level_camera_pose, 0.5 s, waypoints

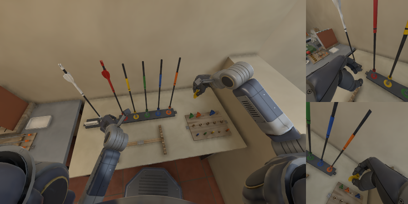R 229 450 392, 0 100 1, -15 0 99, 4, tips 15 36 124, 23 57 125, 7 53 125, -10 43 56, -22 42 51. L -201 573 288, 12 89 45, 88 12 -46, 22, tips 16 -28 125, 24 -66 125, 7 -65 126, -10 -40 66, -21 -39 60. Base. Camera 791, 0 81 59, 100 0 0
R557612348500600501485500599004t500500500i500500500m500500500r500500500l500500500 L450643322512589545588512454022t500500500i500500500m500500500r500500500l500500500 B500500500

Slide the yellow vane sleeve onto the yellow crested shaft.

R526582341499600500484500599000t500510497i499495498m499495498l501499501 L450643322512589545588511454023i500499500m499499500l501500499
